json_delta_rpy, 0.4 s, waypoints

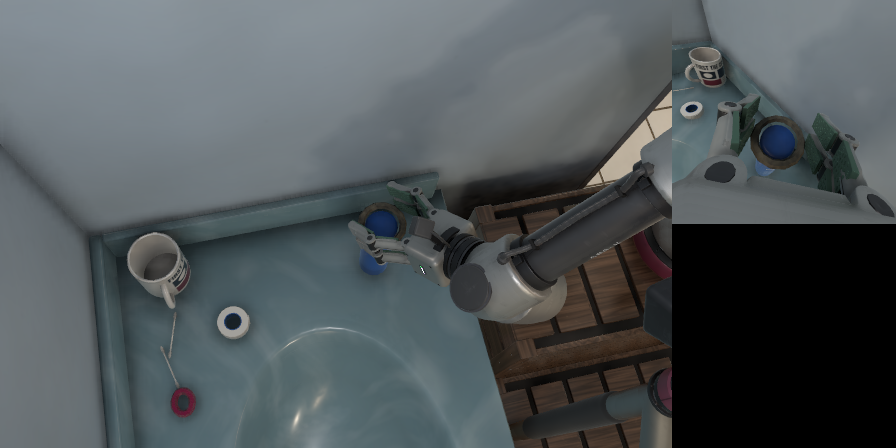R 340 432 209, 69 49 -54, 58 -81 -1, 70. Camera 13 585 1122, 34 -9 -94, -21 -98 2

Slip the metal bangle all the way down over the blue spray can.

{"arm": {"position": {"x": -0.1, "y": 0.0, "z": -41.9}, "grip": 0.50}}
